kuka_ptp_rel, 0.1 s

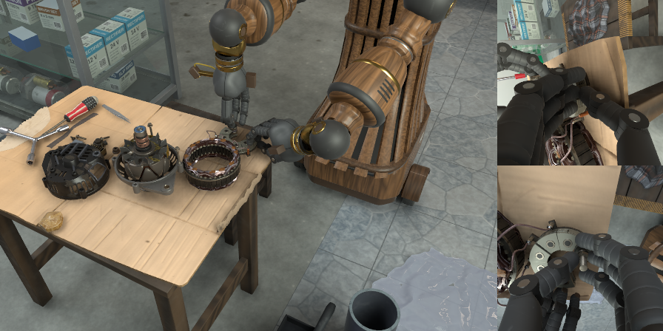R joints 8 -6 93 -6 -100 165, 495 -197 546, 1 0 -100, -97 -25 -1, 8, tips 0 -10 145, 23 4 145, 0 16 147, -23 4 145. L joints 36 -14 26 45 -81 -117, 513 -112 525, -30 -79 -54, 20 50 -84, 0, tips 0 7 144, 23 -4 146, 0 -7 147, -23 -9 148. Torso joints 582. Camera 1271 288 1242, -64 -37 -68, -48 88 -2

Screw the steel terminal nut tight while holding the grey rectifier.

R: GRIP(6.5)
R: SET_thumb({thumb_x 0.0, thumb_y -7.4, thumb_z 3.3})
R: SET_middle({middle_x 0.0, middle_y 7.2, middle_z 2.4})
L: PTP_REL {A1 0.06, A2 0.01, A3 -0.12, A4 0.02, A5 0.04, A6 -0.04}
